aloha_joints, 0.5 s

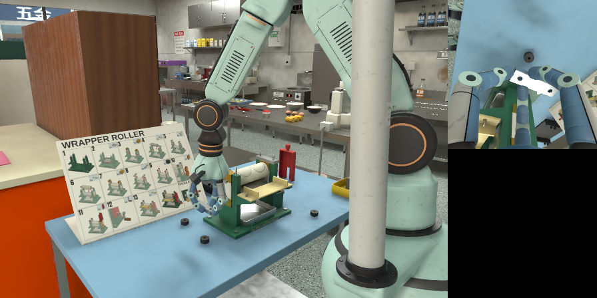R joints -29 23 125 -9 26 37, 354 192 117, 6 0 -100, 100 -1 6, 24, tips 0 -22 146, 16 9 146, -17 10 146. Torso joints 310. Base. Camera -286 672 501, 74 -61 -27, -64 -77 0
[-0.504, 0.394, 2.178, -0.160, 0.447, 0.649, 0.17, 0.000, -0.022, 0.146, 0.016, 0.009, 0.146, -0.017, 0.010, 0.146, 0.310, 0.000, 0.000, 0.000]

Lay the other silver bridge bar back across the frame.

[-0.433, 0.190, 2.144, -0.096, 0.680, 0.510, 0.07, 0.000, -0.021, 0.145, 0.003, 0.008, 0.141, -0.004, 0.007, 0.140, 0.310, 0.000, 0.000, 0.000]
